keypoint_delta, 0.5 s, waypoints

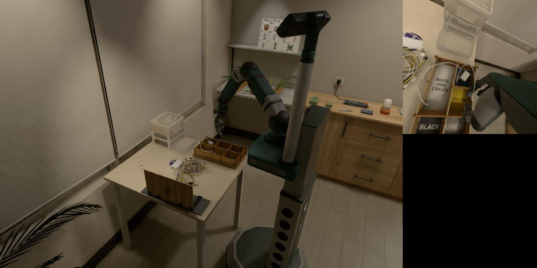R 139 962 1676, 25 86 -45, -42 51 75, 8, tips 16 37 111, 21 75 125, 6 45 63. Base. Camera 1151, 0 51 86, 100 0 0

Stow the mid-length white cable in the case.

R500500500497503505503496495t502510496i494507488m500499512 B500500500
